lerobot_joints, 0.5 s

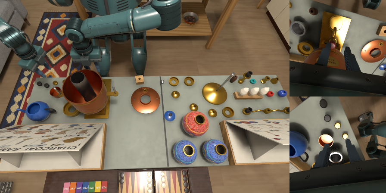R joints 115 81 -127 129 -94 78 -28, 325 -330 137, 0 1 -100, -97 26 1, 38. L joints 105 1 -102 98 -78 77 -85, 356 -77 194, 3 0 -100, -2 100 0, 33. Torso joints 356. Base. Camera 777 130 770, -43 4 -90, 3 100 2
{"right_j1.pos": 114.8, "right_j2.pos": 81.1, "right_j3.pos": -126.5, "right_j4.pos": 129.2, "right_j5.pos": -94.3, "right_j6.pos": 78.4, "right_j7.pos": -27.5, "right_grip.pos": 35, "left_j1.pos": 104.7, "left_j2.pos": 1.3, "left_j3.pos": -102.0, "left_j4.pos": 98.3, "left_j5.pos": -78.3, "left_j6.pos": 76.9, "left_j7.pos": -84.7, "left_grip.pos": 30, "t1.pos": 356.3, "forward.pos": 0.0, "left.pos": 0.0, "turn_left.pos": 0.0}

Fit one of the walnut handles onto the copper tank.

{"right_j1.pos": 100.7, "right_j2.pos": 59.6, "right_j3.pos": -123.4, "right_j4.pos": 133.8, "right_j5.pos": -102.8, "right_j6.pos": 68.7, "right_j7.pos": 0.1, "right_grip.pos": 35, "left_j1.pos": 109.2, "left_j2.pos": 24.7, "left_j3.pos": -105.7, "left_j4.pos": 121.7, "left_j5.pos": -80.1, "left_j6.pos": 75.1, "left_j7.pos": -74.7, "left_grip.pos": 30, "t1.pos": 356.8, "forward.pos": 0.1, "left.pos": 0.0, "turn_left.pos": 0.0}
